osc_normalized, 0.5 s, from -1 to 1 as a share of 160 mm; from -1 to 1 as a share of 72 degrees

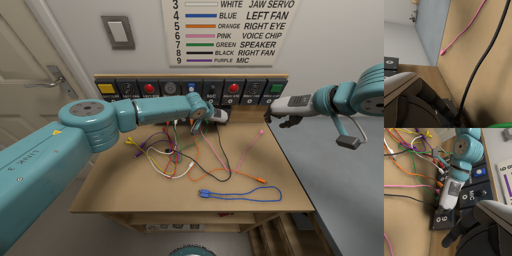R 490 -271 195, 34 -24 -91, 57 82 0, 12, tips 15 28 124, 16 66 125, 6 43 74. L 646 -110 57, 58 1 -81, -3 100 0, 0, tips 15 -35 124, 15 -62 126, 6 -36 72. Base. Head 0 46. Camera 177 0 493, 70 0 -72, 0 -100 0

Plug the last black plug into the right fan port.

[0.000, 0.000, 0.000, 0.000, 0.000, 0.000, 0.76, 0.000, 0.000, 0.000, 0.000, 0.000, 0.000, 0.000, 0.000, 0.000, -0.007, 0.000, 0.006, 0.000, 0.000, 0.000, 0.79, -0.001, 0.021, 0.000, 0.000, -0.008, -0.006, 0.001, -0.030, 0.002, 0.000, 0.000, 0.000, 0.000, 0.000]
